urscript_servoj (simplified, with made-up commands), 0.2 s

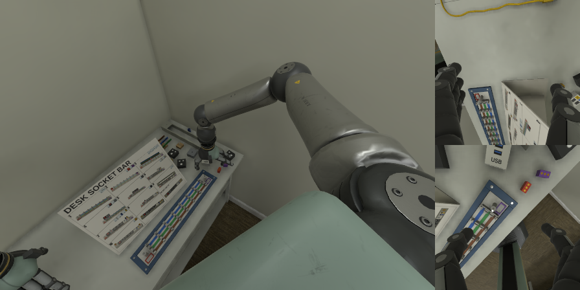R joints 88 34 -121 89 -60 -1 -105, 529 -234 148, -2 -3 -100, -33 -94 3, 103, tips 0 -62 146, 23 102 129, 0 59 147, -23 102 129. L joints 99 71 -123 117 -66 -8 -32, 401 382 211, -1 -1 -100, 96 26 -1, 126, tips 0 76 145, 23 -74 147, 0 -74 147, -23 -74 147. Torso joints 918. Base. Head -30 50. Camera 122 -38 840, 56 -32 -77, -50 -87 0
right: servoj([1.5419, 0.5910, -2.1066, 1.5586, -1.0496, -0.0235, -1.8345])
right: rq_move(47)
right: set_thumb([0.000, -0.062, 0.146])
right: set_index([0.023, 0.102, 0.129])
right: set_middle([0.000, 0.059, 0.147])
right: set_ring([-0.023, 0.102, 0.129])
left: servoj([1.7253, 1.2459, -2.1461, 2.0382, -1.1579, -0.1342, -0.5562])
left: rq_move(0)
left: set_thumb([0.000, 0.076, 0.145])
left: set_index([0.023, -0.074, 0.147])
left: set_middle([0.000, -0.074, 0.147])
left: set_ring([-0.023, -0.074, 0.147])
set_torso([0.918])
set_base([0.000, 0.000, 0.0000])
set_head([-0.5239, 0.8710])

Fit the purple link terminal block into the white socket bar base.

right: servoj([1.5125, 0.6277, -2.1287, 1.4295, -1.0247, 0.0175, -1.9011])
right: rq_move(75)
right: set_thumb([0.000, -0.057, 0.145])
right: set_middle([0.000, 0.048, 0.147])
set_base([0.000, 0.000, -0.0001])
